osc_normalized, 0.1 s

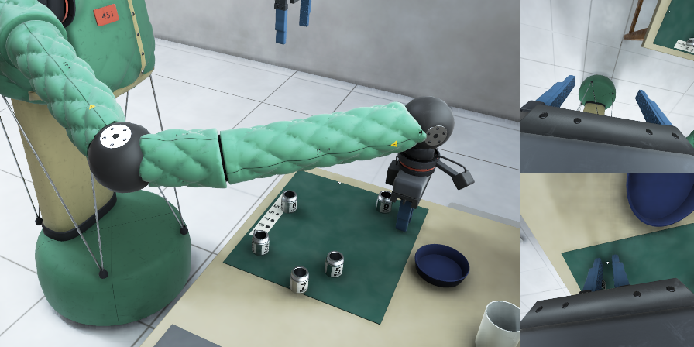R 988 -225 13, 0 0 -100, 0 -100 0, 18. L 641 3 244, 0 0 -100, 0 -100 0, 110. Camera 1094 -1046 663, -36 73 -58, 89 46 2

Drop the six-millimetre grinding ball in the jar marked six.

[0.001, 0.001, -0.008, 0.002, 0.004, 0.001, 0.99, 0.000, 0.000, 0.000, 0.000, 0.000, 0.000, -1.00]
